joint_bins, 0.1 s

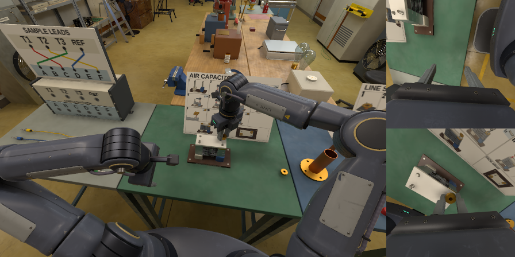R joints 4 45 50 82 132 -85 13, 489 -47 134, 0 0 -100, 65 -76 0, 24. L joints 68 40 126 134 126 -88 -15, 289 170 153, 30 -4 -95, -95 0 -30, 70. Torso joints 496. Base. Camera 52 13 630, 68 10 -73, 14 -99 0

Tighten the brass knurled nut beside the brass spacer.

123 125 119 128 134 131 171 35 128 128 128 128 128 128 128 163 128 128 128 128
